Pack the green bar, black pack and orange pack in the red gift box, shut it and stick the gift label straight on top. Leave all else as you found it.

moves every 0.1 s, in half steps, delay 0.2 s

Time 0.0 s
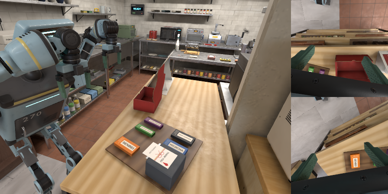C528 R430577404500600500553499585110e375548356 L453572489500600499553501584110e407537548

hold
R500496500 L500496500
R499486502e511504498 L499486502e508496506
R499472502e517500497 L497472500e514486511
R500462500e513488499 L500462500e512474507
R498452499498500499500e511478506 L500452500500500500500e508468503
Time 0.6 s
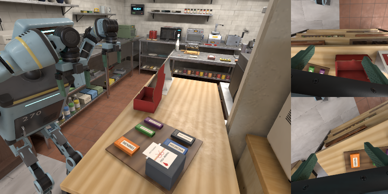C528 R430574404500600501553499585110e376548356 L453570489500600499554501584110e408536548

R498448499e508474509 L499448502e504464501
R499450502e506470509 L499452502e502462501
R500458503e502468507 L500458500498500499500e502462501
R500460500e501466506 L500458500e500462503
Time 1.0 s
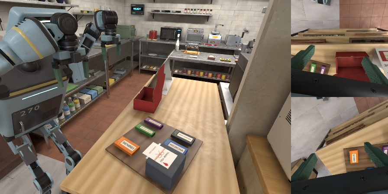C528 R430563404501600500553499585110e378544357 L453559489500600499553501584110e410529549

R500458500e499466504 L500458500e502460501
R500458500e498462506 L498460499e502458501
R500456500e494458505 L498458499e500456500
R500460500e494460505 L500460500e499458502
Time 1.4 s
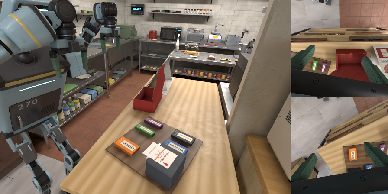C528 R430554404501600500553499585110e378536359 L453549489501600498554501584110e410521550

R499460502e494460505 L500460500e499458502
R499460502e492460507 L500460500e499456502
R500462500e492460507 L502460501e499456502
R502470497e494466505 L503468500e502456501
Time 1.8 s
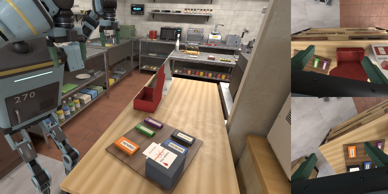C528 R429544404501600500553499585110e377527360 L453540489501600498554501584110e410511550

R504482498e496474502 L502482497502500501500e503462502
R504498498502500501500 L505496496e507480500
L504502498e506496499
R501502498 Le503504500
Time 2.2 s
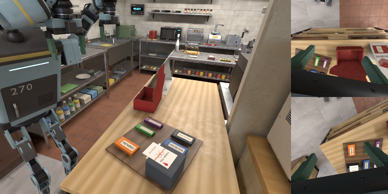C528 R430539404501600500553499585110e375519361 L453534489500600499553501585110e410501550

hold
L499496502500500500500
hold
B502502505
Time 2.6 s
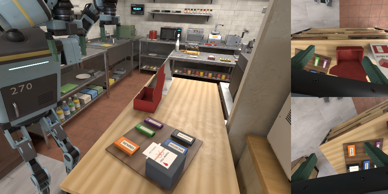C528 R430540404500600501553499585110e375519361 L453535489500600499553501585110e411501550

B506506516
B512512530
B517518542
B520522553
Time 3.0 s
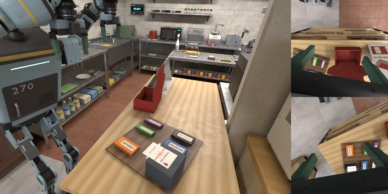C528 R433539407501600501551499586110e379519362 L454535493500600499551501586110e411501552

B523525562
B526528568
L497498500 B527530572
R503500502 B527530572
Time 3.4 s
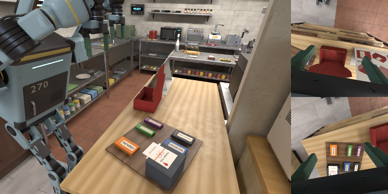C528 R454539429500600501535499594110e405519374 L459535517500600499535501594110e406501566

B526530571
B525528568
B523525562
B520522554
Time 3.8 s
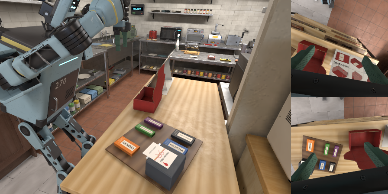C528 R474540462500600501513499599110e438519397 L460535549500600499513501599110e397501585

B516517542
B512512530
B507507517
hold
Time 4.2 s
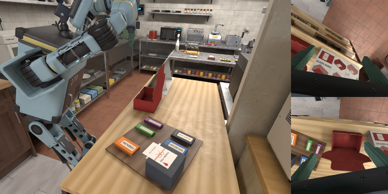C528 R482540487500600500498500600110e458519419 L455535571500600499498501600110e386501597

hold
R523526465500508497472e498492459 B500500500
R550556432498516493500e494484421
R562566419498518493500e488482414
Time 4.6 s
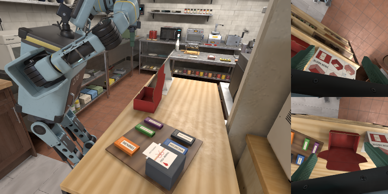C528 R483540489500600501497499600110e462519424 L454535573500600499496501600110e385501600

R561564421499518494500e493496428
R557562420499518494500e501516434
R557566420498518493500e508530442
R558564421498518493500e508534446
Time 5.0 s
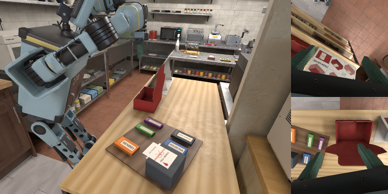C528 R497555472505600498511501599082e461517407 L454535573500600499496501600110e384501600

R560564422498518493500e504532451
R558564421498518493500
R557562423498518493500
R557564423498518493500
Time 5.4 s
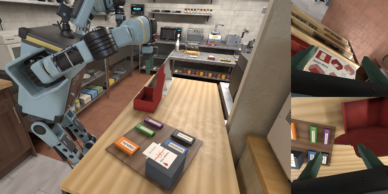C528 R511569455510599496524502597082e462524395 L454535573500600499496501600110e385501600

R558564421498518493500
R558564421498516493500
R558564421498516493500
R558564421496518492500
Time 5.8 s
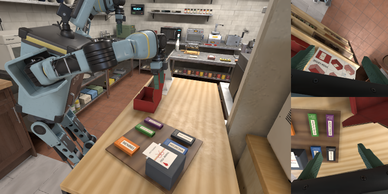C528 R524583437513599493538502593082e463532386 L454535573500600499496501600110e384501600

R558564421496518492500
R557564423498518493500
R557564423498518493500
R558564421498518493500
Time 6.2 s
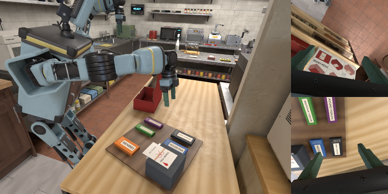C528 R537598420517598488550502587082e464541382 L454535573500600499496501600110e384501600

R553558428498516493500
R533536455499510494500
hold
R502498501
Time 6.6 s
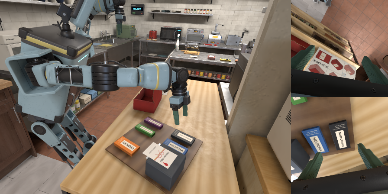C528 R549611404519597485560501580082e467550384 L454535573500600499496501600110e384501600

R500498503498500499500
hold
R502506501
R510542497
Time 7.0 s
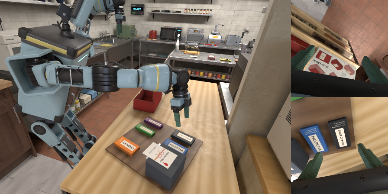C528 R550612404520597484561500579082e467551384 L454535573500600499496501600110e384501600

R519580494500498500500
R520590493
R516578495498498499500
R508564499
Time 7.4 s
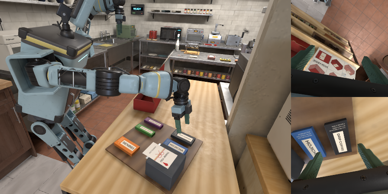C528 R552623403520597484560500580082e468556387 L454535573500600499496501600110e385501600

R502550501
R500528500
hold
hold
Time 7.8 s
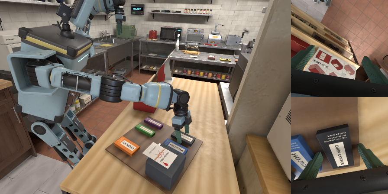C528 R554636403521597484560501580082e470565392 L454535573500600499496501600110e384501600

R500500500500500500464
hold
hold
hold
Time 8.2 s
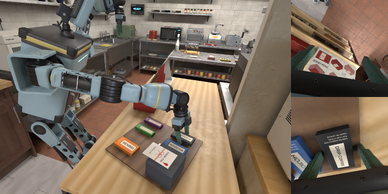C528 R554637403521596484560500580072e470566392 L454535573500600499496501600110e384501600

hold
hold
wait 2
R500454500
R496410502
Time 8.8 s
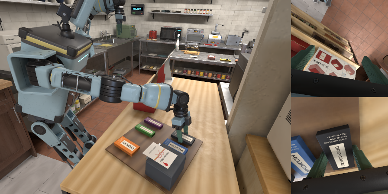C528 R554637403521596484560500580056e470566392 L454535573500600499496501600110e384501600

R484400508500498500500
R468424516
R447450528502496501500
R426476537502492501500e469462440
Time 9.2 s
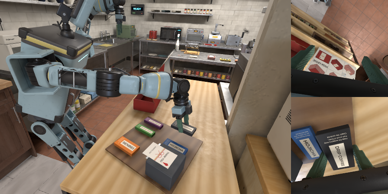C528 R551620404521596484559500581057e468557387 L454535573500600499496501600110e384501600

R407488546500492500500
R394494553500492500500
R388496557500490503500
R388498557500490503500
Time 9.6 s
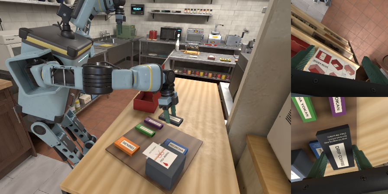C528 R534614412523596485555500584056e462549375 L454535573500600499496501600110e385501600

R389498560500490500500
R389498560500490500500
R403500565500490503500e501486506
R424500573500490503500e515484526
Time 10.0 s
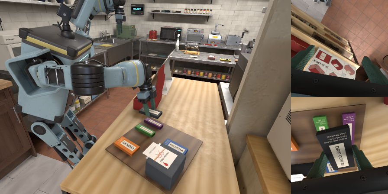C528 R509613424524596487548500588056e457546367 L454535573500600499496501600110e385501600

R452502586499492502500e532488551
R479504596500492500500e543494574
R509502606502492501500
R530502614502494501500
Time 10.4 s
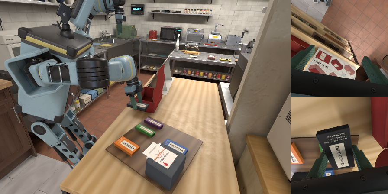C528 R494613441524596488542501591056e460543372 L454535573500600499496501600110e385501600

R539504618500494500500
R541504620500494500500
R543502621501494498500
R544504619501494498500
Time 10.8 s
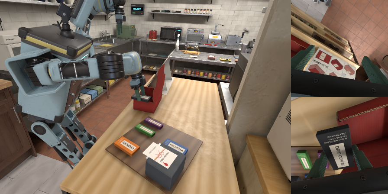C528 R500614466524597489537501593056e469544395 L454535573500600499496501600110e385501600

R542504618501494498500
R542504618501494498500
R531502583501494498500
R513500532
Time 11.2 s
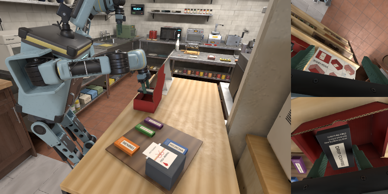C528 R508615493524597491534501594056e472548422 L454535573500600499496501600110e384501600

hold
hold
R501500498
hold
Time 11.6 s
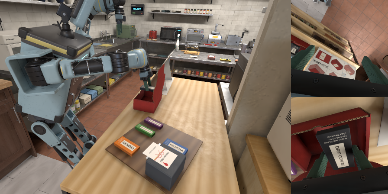C528 R511615500525597492532500595056e470551434 L454535573500600499496501600110e384501600

hold
R502500501
hold
hold
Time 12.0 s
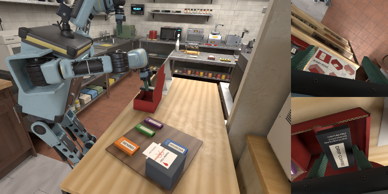C528 R511615501525597492532500595056e470551433 L454535573500600499496501600110e384501600

R517514500
R532532501500498500500
R524556501
R510570500
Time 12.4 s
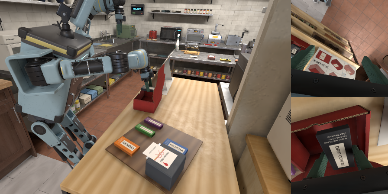C528 R513617501524597492532500595056e470552435 L454535573500600499496501600110e384501600

R501572498
R501562498
R500548500
R499532502500500500511
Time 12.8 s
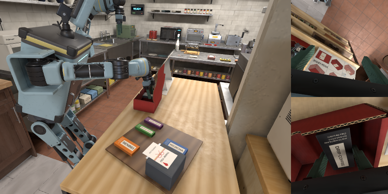C528 R516632501525597492531500595056e470560437 L454535573500600499496501600110e384501600

R500516500
hold
hold
hold
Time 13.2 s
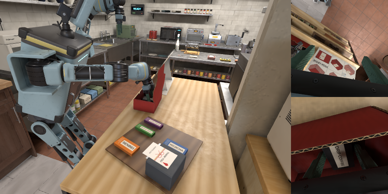C528 R516638501525597492531500595067e469565438 L454535573500600499496501600110e384501600

hold
hold
hold
R500500497
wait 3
R499456502
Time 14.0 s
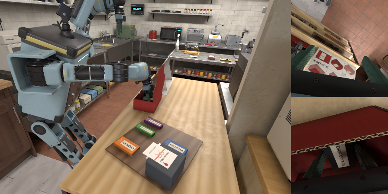C528 R516638500525597492531500595067e469565438 L454535573500600499496501600110e384501600

R499412502
R498394499
R494404491500500500515
R486432462500502500500e506448452
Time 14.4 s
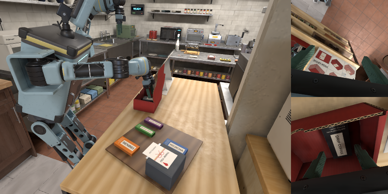C528 R515625501525597492531500595067e470559436 L454535573500600499496501600110e384501600

R474464431500504500500e508456419
R464486404500506500500
R457498389499508502500
R456500388500508503500
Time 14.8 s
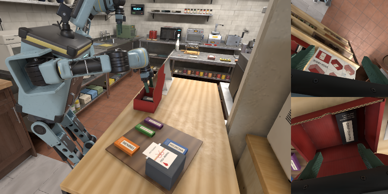C528 R511612490525596492533500595082e471548426 L454535573500600499496501600110e384501600

R454502387500508503500
R454502387500508500500
R455502385500508500500
R457502384499510502500
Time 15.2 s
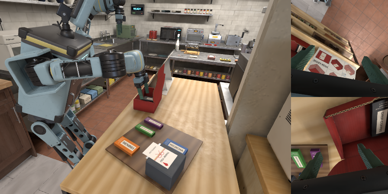C528 R502612465524597491538500593082e470544400 L454535573500600499496501600110e384501600

R458502385499510502500e450494399
R459502383499512502500e440494399
R461502384499514502500
R461502384499514502500
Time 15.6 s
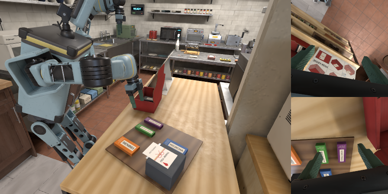C528 R494612439524596489544499590082e462543375 L454535573500600499496501600110e385501600

R461502384499512502500
R464500384499512502500
R462500383499514502500e400518424
R463500386500514500500
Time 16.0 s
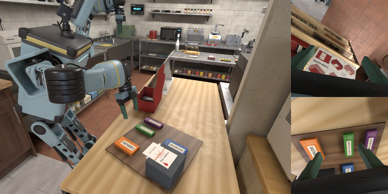C528 R486612414522597487553500585082e445545354 L454535573500600499496501600110e384501600

R466500395500512500500
R477500436499508502500
R493500480
hold
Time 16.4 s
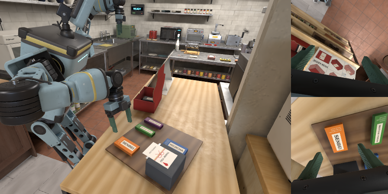C528 R479612390521597485561499579082e422551338 L454535573500600499496501600110e384501600

R502500501
R504506498
R514540491500498500500
R525578486
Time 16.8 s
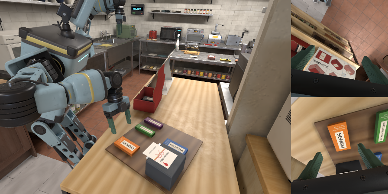C528 R479612389520597484561500579082e420552337 L454535573500600499496501600110e384501600

R525586486500498500500
R520578490e518514506
R510564493e515510506
R504550498e510508503
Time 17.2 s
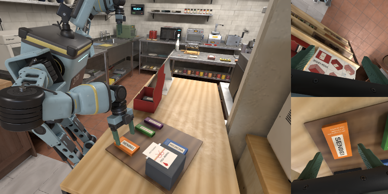C528 R483627386520597484560500580082e423555338 L454535573500600499496501600110e384501600

R500528500
hold
R500500500500500500464
hold
